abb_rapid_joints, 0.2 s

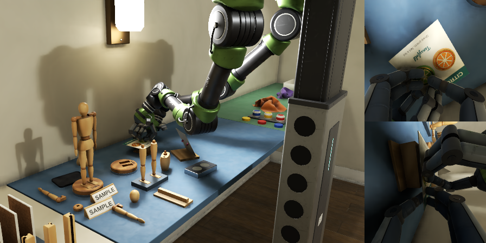R joints -4 38 38 36 -79 -99, 642 19 44, -9 96 -26, -2 26 97, 0, tips 0 -6 145, 12 7 146, -12 7 146. L joints -29 23 77 -43 -89 -106, 602 32 45, 6 5 -100, 66 75 7, 6, tips 0 12 128, 12 -11 129, -12 -10 129. Torso joints 624. Base. Camera -389 1140 594, 55 -78 -29, -81 -58 3
T_ROB_R: MoveAbsJ [-4.3,37.6,37.9,35.9,-78.7,-99.4], vmax, fine, tool0;
T_ROB_R: g_MoveTo 0.0;
T_ROB_R: Set_thumb [0.0,-5.7,144.6];
T_ROB_R: Set_index [11.5,7.3,145.6];
T_ROB_R: Set_middle [-11.5,6.7,145.8];
T_ROB_L: MoveAbsJ [-28.6,23.3,77.4,-42.7,-88.6,-105.9], vmax, fine, tool0;
T_ROB_L: g_MoveTo 5.7;
T_ROB_L: Set_thumb [0.0,12.5,128.4];
T_ROB_L: Set_index [11.5,-10.6,129.0];
T_ROB_L: Set_middle [-11.5,-10.0,129.0];
Set_torso [624.5];
Set_base [0.0,0.0,0.0];

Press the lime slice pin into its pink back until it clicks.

T_ROB_R: MoveAbsJ [-4.3,38.1,37.1,35.7,-78.6,-99.5], vmax, fine, tool0;
T_ROB_R: Set_thumb [0.0,13.9,133.5];
T_ROB_R: Set_index [11.5,-12.1,135.4];
T_ROB_R: Set_middle [-11.5,-8.3,138.9];
T_ROB_L: MoveAbsJ [-28.5,23.0,75.1,-42.7,-87.0,-104.6], vmax, fine, tool0;
T_ROB_L: g_MoveTo 5.4;
T_ROB_L: Set_thumb [0.0,10.5,127.9];
T_ROB_L: Set_index [11.5,-10.6,129.6];
T_ROB_L: Set_middle [-11.5,-10.0,129.5];
Set_torso [623.5];
Set_base [-0.1,0.1,0.0];
